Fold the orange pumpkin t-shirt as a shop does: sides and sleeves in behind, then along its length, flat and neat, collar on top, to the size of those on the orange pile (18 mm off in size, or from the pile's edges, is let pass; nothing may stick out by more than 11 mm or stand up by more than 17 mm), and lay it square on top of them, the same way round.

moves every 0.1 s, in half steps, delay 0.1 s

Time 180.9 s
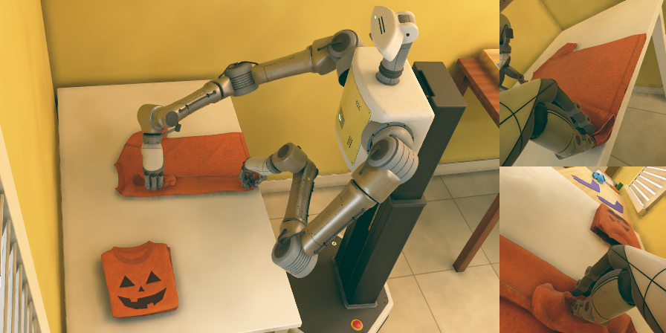C546 R471893590500600500511500401001t517541635i525558636m506559635r489559632e537834665 L552893601497600501590504457000t517460635i525445636m507445636r488445632e578856501

Rt501505500i500493498m500495500r500494500 Lt501493500
Rt501507499m500494499r500495500 Li499501500
Rt501509497i498495498m500497498 Lt502482493i497508497m499507496
Rt503524491i496487495m499493496 Lt504468486i495516493m499511494
Rt505537482i494480491m499489494 Lt506459478i493522489m498514492
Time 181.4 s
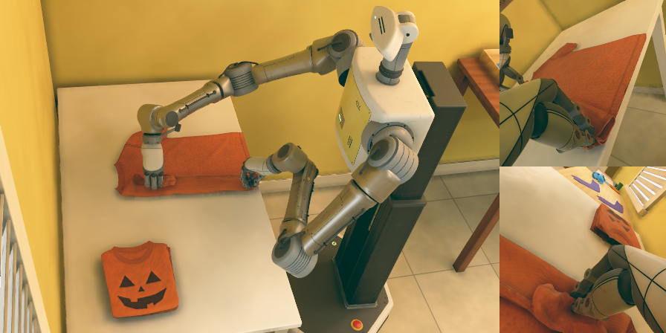C546 R471893590500600500511500401000t517542635i526555636m507555636r489552632e537834665 L552893601497600501590504457000t517456635i525447635m507446637r488448632e578856501

Rt506541479i493477489m499488494 Lt505463479
Rt505540479m499489494 Lt505463479
Rt505539479 Lt505464480
Rt505539479m499489494 Lt505464480
Rt505539479 Lt505464480
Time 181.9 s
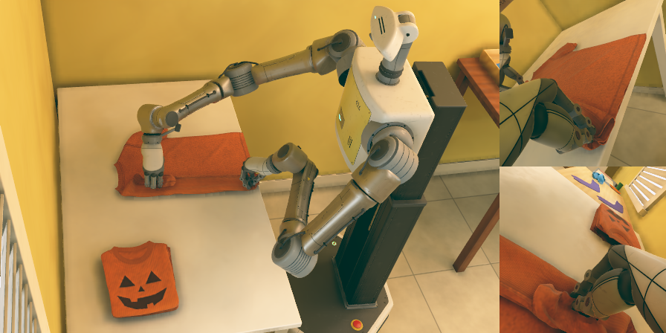C546 R471893590500600500511500401000t518545635i526555636m505552634r489552632e537834665 L552893601497600501590504457000t518453634i526447635m509447637r488448632e578856501

Rt505539479 Lt505464480
Rt505538479 Lt505464480
Rt505538479 Lt505464480
Rt505538479 Lt505464480
Rt505538479 Lt505464480
Rt505538480 Lt505464480
Rt505538480 Lt505464480
Rt505538479 Lt505464480
Rt505538479 Lt505464480
Rt505538479 Lt505464480
Rt505538479 Lt505464480
Rt505538479 Lt505464480
Rt505538479 Lt505464480
Rt505538479 Lt505464480
R502494500500498500500t505538479 L502498500t505464480
R502488502498498500500t505538479 L504498500t505464480
R500482506494498498500t505538479 L506496500t505464480
R500476512490496498500t505538480 L508496500t505464480
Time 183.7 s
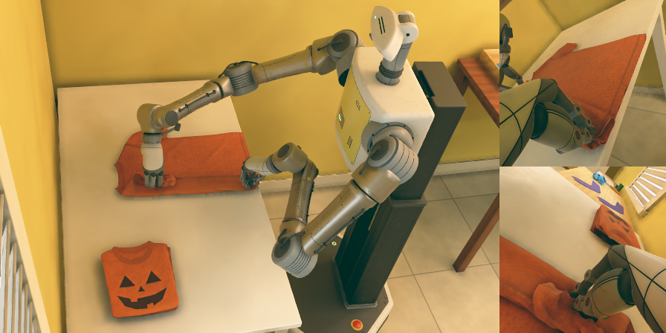C546 R471892590500600499512499401000t518545635i526555636m504550634r489551631e536834665 L552893601497600502590504457000t518453634i526447635m509446637r488448632e578857501

R499474514490496498500t505538480 L508496500t505464480
R499476516490496498500t505538479 L508498500t505464480
R499480516490496498500t505538479 L510498500t505464480
R497484518488496496500t505538479 L510498502t505464480
R495488520488494496500t505538480m502493496 L508500502t505464480
